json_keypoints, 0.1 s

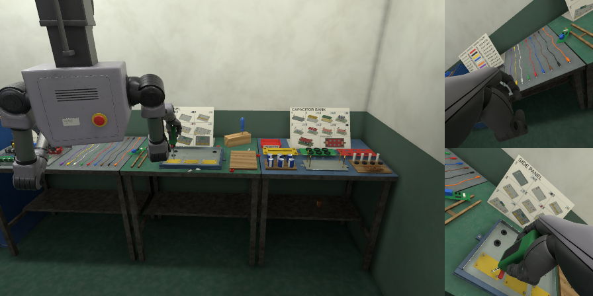R 575 -295 980, 0 1 -100, 96 -27 0, 35, tips 16 21 124, 23 71 125, 5 72 125, -13 68 121, -32 65 109. L 460 310 1007, 0 0 -100, -100 0 0, 9, tips 15 -30 108, 22 -63 110, 5 -44 74, -11 -40 66, -27 -38 59. Base. Camera -1051 -267 1599, 90 -19 -40, -21 -98 -1
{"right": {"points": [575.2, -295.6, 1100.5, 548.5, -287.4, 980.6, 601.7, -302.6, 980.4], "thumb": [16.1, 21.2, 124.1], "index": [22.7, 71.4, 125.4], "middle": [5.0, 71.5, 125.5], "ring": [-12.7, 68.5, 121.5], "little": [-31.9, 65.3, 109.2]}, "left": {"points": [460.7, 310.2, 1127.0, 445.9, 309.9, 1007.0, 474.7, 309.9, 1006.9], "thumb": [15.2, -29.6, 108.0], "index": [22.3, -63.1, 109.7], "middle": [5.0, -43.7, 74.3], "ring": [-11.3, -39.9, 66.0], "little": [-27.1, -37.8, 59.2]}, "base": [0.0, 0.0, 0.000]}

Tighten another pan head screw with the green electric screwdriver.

{"right": {"points": [574.8, -297.8, 1101.5, 555.4, -291.9, 981.5, 594.2, -303.0, 981.5], "thumb": [20.2, 65.0, 105.2], "index": [20.7, 44.7, 116.4], "middle": [5.0, 55.6, 119.8], "ring": [-12.5, 63.5, 120.4], "little": [-32.1, 65.2, 109.2]}, "left": {"points": [460.8, 310.2, 1126.9, 446.0, 309.9, 1007.0, 474.7, 309.9, 1006.9], "thumb": [15.1, -29.4, 108.0], "index": [22.5, -62.2, 109.6], "middle": [5.0, -43.7, 74.5], "ring": [-11.3, -39.9, 66.1], "little": [-27.2, -37.1, 58.8]}, "base": [0.0, -0.1, 0.000]}
